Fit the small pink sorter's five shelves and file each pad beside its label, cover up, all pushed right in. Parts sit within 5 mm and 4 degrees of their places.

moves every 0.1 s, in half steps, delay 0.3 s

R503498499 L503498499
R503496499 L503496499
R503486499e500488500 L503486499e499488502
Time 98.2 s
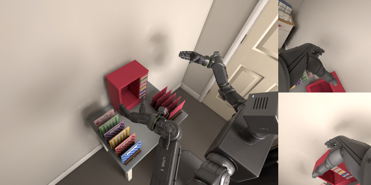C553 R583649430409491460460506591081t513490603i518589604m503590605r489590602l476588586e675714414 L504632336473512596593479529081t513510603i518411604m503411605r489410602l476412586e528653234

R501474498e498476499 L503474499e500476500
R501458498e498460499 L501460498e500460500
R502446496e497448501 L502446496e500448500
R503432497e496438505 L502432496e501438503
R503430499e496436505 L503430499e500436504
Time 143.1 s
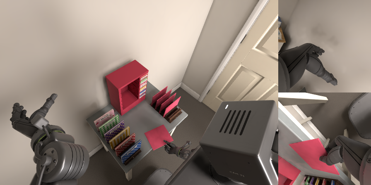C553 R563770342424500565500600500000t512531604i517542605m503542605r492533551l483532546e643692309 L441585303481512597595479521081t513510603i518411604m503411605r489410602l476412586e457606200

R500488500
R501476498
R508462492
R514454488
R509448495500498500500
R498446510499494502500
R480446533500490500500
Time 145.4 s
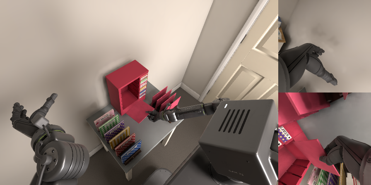C553 R529742386406502534502600499000t512530604i517542605m503541604r492533551l483532546e628675358 L441585303481512597595479522081t513510603i518411604m503411605r489410602l476412586e457606200

hold
R501500498505500504500
R501502498507502509500
R501506498514502514500
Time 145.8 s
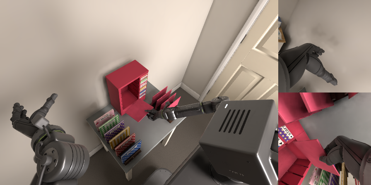C553 R528742388406502533502600499000t512530604i517542605m503541604r492533551l483532546e627674359 L442585303481512597595479521081t513510603i518411604m503411605r489410602l476412586e457606199

R501508498517504518500
R501508498518504518500
R505508498515506515500
hold
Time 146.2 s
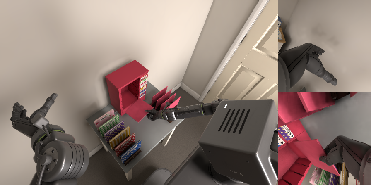C553 R528742388406497534498600502000t512530604i517542605m503541604r492533551l483532546e628678356 L441585303481512597595479521081t513510603i518411604m503411605r489410602l476412586e457606200

hold
hold
R503500499501500503500
hold
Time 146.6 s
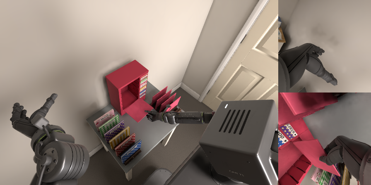C553 R528743387407487535490599511000t512530604i517542605m503541604r492533551l483532546e629687345 L441585303481512597595479521081t513510603i518411604m503411605r489410602l476412586e457606200

hold
hold
R497498501
R496498505
